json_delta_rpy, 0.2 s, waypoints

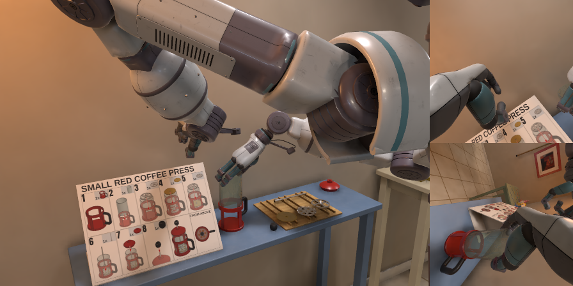R 626 240 201, 49 34 -80, -56 83 1, 78, tips 21 9 153, 30 108 155, 6 107 154. L 573 413 345, 50 18 -85, -85 -9 -52, 12, tips 24 -35 133, 26 -81 135, 8 -54 93. Base. Camera -525 583 699, 93 -23 -29, -25 -97 -3

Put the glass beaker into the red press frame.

{"right": {"position": {"x": -0.4, "y": 0.0, "z": -6.2}, "rotation": {"roll": 0.0, "pitch": -0.1, "yaw": 0.0}, "grip": 0.53, "thumb": {"thumb_x": 0.9, "thumb_y": 18.9, "thumb_z": -1.0}, "index": {"index_x": -0.7, "index_y": -14.2, "index_z": -0.3}, "middle": {"middle_x": -0.3, "middle_y": -6.0, "middle_z": -0.3}}, "left": {"position": {"x": -0.6, "y": -0.5, "z": 0.3}, "thumb": {"thumb_x": -0.1, "thumb_y": -0.2, "thumb_z": -0.2}, "index": {"index_x": 0.0, "index_y": 0.1, "index_z": -0.1}, "middle": {"middle_x": 0.0, "middle_y": 0.0, "middle_z": -0.2}}}
